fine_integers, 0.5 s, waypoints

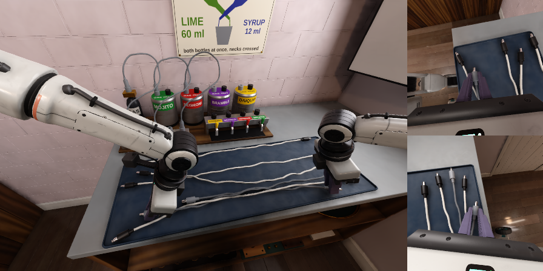R 371 -450 30, -10 -41 -91, -97 24 0, 16. L 353 123 30, -2 43 -90, 100 3 0, 16. Base. Camera 155 -9 471, 76 -8 -65, -11 -99 0
37114,-45048,3022,17121,-21814,3775,1626,35290,12260,2992,-19412,-20050,-4329,1626,0,0,0

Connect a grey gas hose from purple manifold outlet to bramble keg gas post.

34739,-44457,14159,17109,-21742,3778,24,33008,11432,14143,-19409,-20060,-4326,22,-17,-4,1
